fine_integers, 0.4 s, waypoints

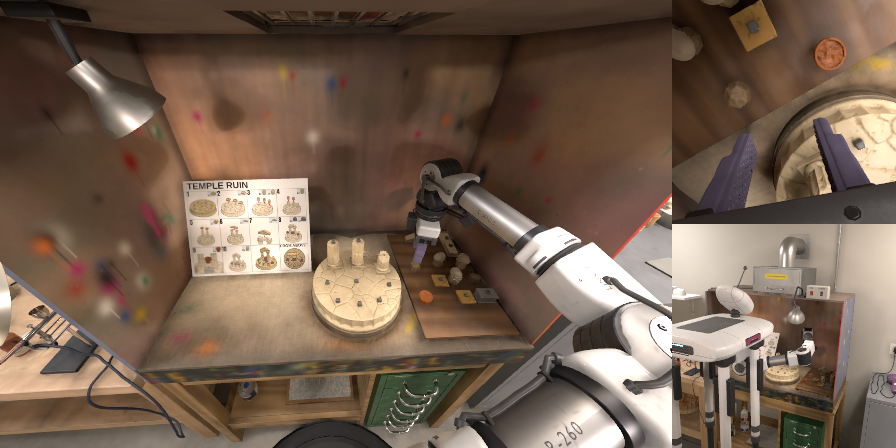R 697 -243 1008, 0 1 -100, -96 29 0, 49. Base. Head -2 36. Camera 257 -3 1432, 80 -3 -59, -4 -100 0
69731,-24349,100787,-18632,25222,70,4857,0,0,0,-389,6365

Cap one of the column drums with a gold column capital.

68345,-31802,96547,-20917,23473,104,4858,0,-2,0,-389,6365
